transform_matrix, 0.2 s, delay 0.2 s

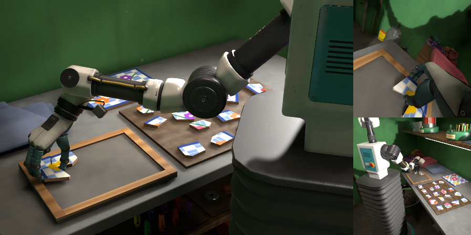R 604 -69 889, 5 9 -99, 54 84 10, 47, tips 15 15 124, 24 78 125, 6 75 125, -10 42 56, -22 42 51. Base. Camera 57 815 1599, 22 -84 -49, -97 -25 -1
matrix: -0.841 0.538 0.055 0.604 0.541 0.836 0.088 -0.069 0.002 0.103 -0.995 0.889; gripper: 0.047; thumb: 0.015 0.015 0.124; index: 0.024 0.078 0.125; middle: 0.006 0.075 0.125; ring: -0.010 0.042 0.056; little: -0.022 0.042 0.051
base: 0.000 0.000 0.000

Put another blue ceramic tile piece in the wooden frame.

matrix: -0.841 0.539 0.055 0.606 0.542 0.836 0.088 -0.070 0.001 0.104 -0.995 0.884; gripper: 0.032; thumb: 0.016 0.023 0.124; index: 0.023 0.073 0.125; middle: 0.006 0.072 0.124; ring: -0.011 0.042 0.057; little: -0.021 0.042 0.051
